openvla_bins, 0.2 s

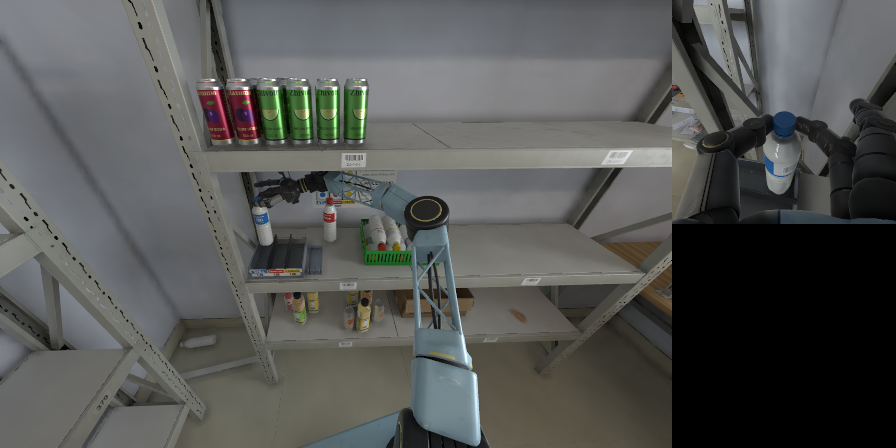R -317 -98 950, -95 32 2, -16 -55 82, 22, tips 0 -23 175, 30 94 177, 0 22 177, -30 94 177. Base. Head -15 34. Camera 1652, 0 -83 -56

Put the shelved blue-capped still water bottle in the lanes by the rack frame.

128 126 131 128 128 128 12 128 128 128 128 128 128 128 128 128 128 128 128 128 128 128 128 128
